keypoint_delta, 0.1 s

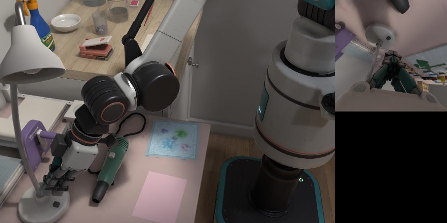R -253 604 410, -53 82 -22, 39 0 -92, 0. Camera 724, 0 68 74, 100 0 0

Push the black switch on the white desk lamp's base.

R494514495499499506502499498
